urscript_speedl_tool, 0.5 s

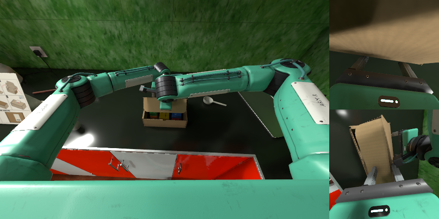R 9 463 411, 2 86 50, 4 -50 86, 43. L -17 586 547, 0 100 4, -100 0 5, 90. Base. Head 0 52. Camera 653, 0 79 61, 100 0 0

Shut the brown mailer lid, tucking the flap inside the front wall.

speedl(in_tool([0.001, -0.058, 0.079, 0.00, 0.00, 0.00]), a=5) # right
rq_move(155) # right
speedl(in_tool([0.000, 0.000, 0.000, 0.00, 0.00, 0.00]), a=5) # left
rq_move(47) # left
set_base([0.000, 0.000, 0.000])
set_head([0.00, 0.00])
